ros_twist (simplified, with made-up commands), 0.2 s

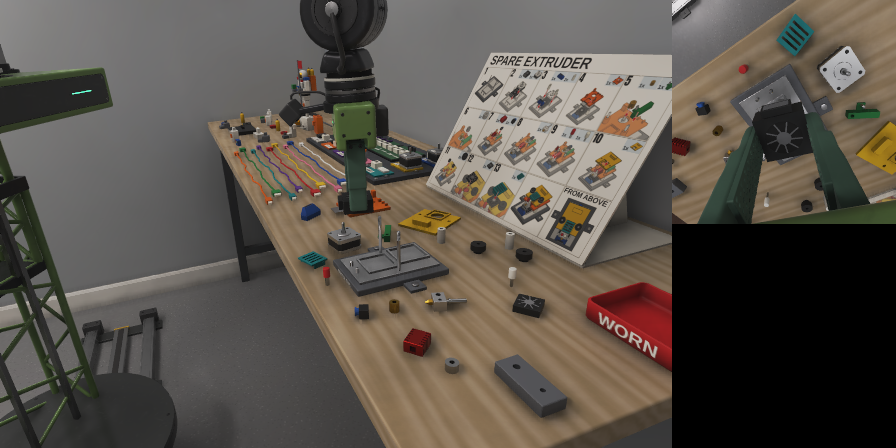R 745 -67 103, 1 0 -100, -25 97 0, 39. Base. Camera 846 -644 317, -21 90 -38, 98 20 -7

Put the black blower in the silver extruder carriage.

twist: {linear: {x: 0.057, y: -0.022, z: 0.027}, angular: {x: 0.10, y: 0.00, z: 0.62}}
gripper: {position: 0.035}
cmd_vel: {linear: {x: 0.000, y: 0.000}, angular: {z: 0.00}}
